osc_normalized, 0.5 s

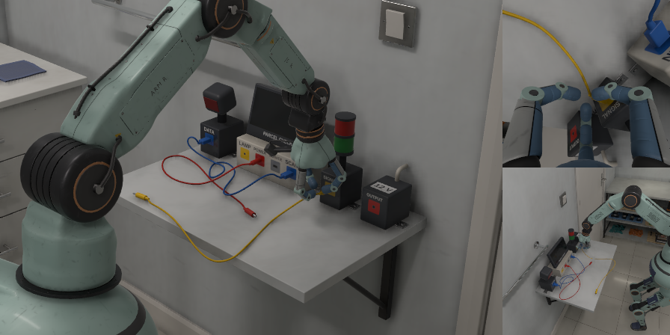R 582 -144 833, 22 -5 -97, 96 -19 23, 19, tips 0 -18 133, 15 9 133, -15 9 133. Base. Camera -916 -806 1666, 79 44 -43, 49 -87 1

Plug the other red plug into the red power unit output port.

[-0.221, 0.167, 0.139, 0.006, 0.064, 0.079, 0.73, 0.000, 0.000, 0.000, 0.000, 0.000, 0.000, 0.000, 0.000, 0.000, 0.000, 0.000, 0.000]
